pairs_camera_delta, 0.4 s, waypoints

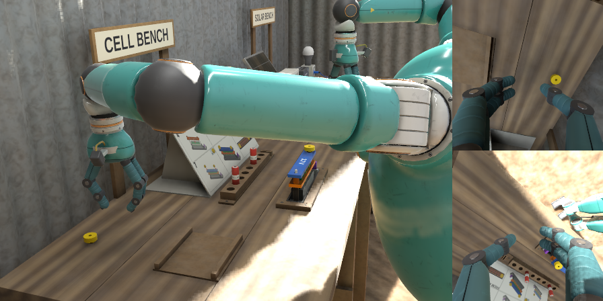R 336 -159 1329, 4 95 32, 36 28 -89, 38, tips 0 -28 145, 12 27 146, -12 27 146. L -212 100 906, 5 94 33, -99 1 14, 41, tips 0 29 145, 12 -28 147, -12 -28 147. Base. Camera 1322, -4 -95 -31

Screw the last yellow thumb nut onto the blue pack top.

R: position x=+0 y=+0 z=+0 grip=-1 thumb thumb_x=+0 thumb_y=+1 thumb_z=+0 index index_x=+0 index_y=+0 index_z=+0 middle middle_x=+0 middle_y=+0 middle_z=+0 | L: position x=-11 y=+11 z=+6 rotation rx=-0.6 ry=-1.4 rz=+0.1 grip=+1 thumb thumb_x=+0 thumb_y=-1 thumb_z=+0 index index_x=+0 index_y=+0 index_z=+0 middle middle_x=+0 middle_y=+0 middle_z=+0 | base forward=+0 left=+0 turn_left=+0.0
